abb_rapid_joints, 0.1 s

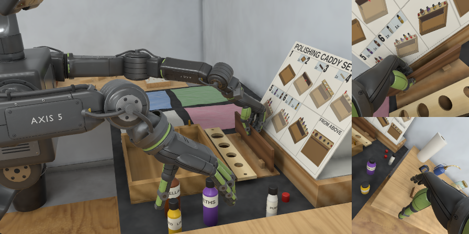R joints 41 115 -37 116 102 -52 13, 371 -468 213, 0 0 -100, 100 0 0, 96, tips 15 -12 123, 21 106 124, 4 106 125, -13 107 122, -28 104 102. L joints 85 2 -86 44 -123 62 -132, 694 15 79, 0 1 -100, -100 1 0, 5, tips 15 -36 124, 20 -55 125, 3 -56 125, -12 -56 121, -28 -55 109. Torso joints 373. Base. Camera 244 -988 591, 18 91 -39, 98 -21 -5
T_ROB_R: MoveAbsJ [41.2,114.5,-36.9,115.9,101.9,-51.8,12.6], vmax, fine, tool0;
T_ROB_R: g_MoveTo 96.0;
T_ROB_R: Set_thumb [14.9,-12.0,123.1];
T_ROB_R: Set_index [21.1,105.6,124.2];
T_ROB_R: Set_middle [3.9,106.3,125.3];
T_ROB_R: Set_ring [-12.6,106.7,121.6];
T_ROB_R: Set_little [-28.2,104.3,102.2];
T_ROB_L: MoveAbsJ [84.8,2.3,-86.3,44.3,-123.3,62.2,-131.5], vmax, fine, tool0;
T_ROB_L: g_MoveTo 4.6;
T_ROB_L: Set_thumb [14.8,-35.9,123.9];
T_ROB_L: Set_index [20.0,-55.2,125.3];
T_ROB_L: Set_middle [3.4,-55.8,124.8];
T_ROB_L: Set_ring [-12.3,-56.1,120.8];
T_ROB_L: Set_little [-27.7,-54.5,109.3];
Set_torso [373.3];
Set_base [0.0,0.0,0.0];

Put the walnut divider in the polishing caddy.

T_ROB_R: MoveAbsJ [41.2,114.6,-36.9,115.9,101.9,-51.8,12.6], vmax, fine, tool0;
T_ROB_L: MoveAbsJ [86.3,2.5,-85.9,45.0,-122.6,63.8,-131.7], vmax, fine, tool0;
T_ROB_L: g_MoveTo 0.0;
T_ROB_L: Set_thumb [18.1,-62.5,112.2];
T_ROB_L: Set_index [19.7,-40.3,119.1];
T_ROB_L: Set_middle [4.1,-49.1,121.8];
T_ROB_L: Set_ring [-11.6,-53.7,120.2];
T_ROB_L: Set_little [-26.6,-52.3,108.6];
Set_base [0.0,0.2,0.0];
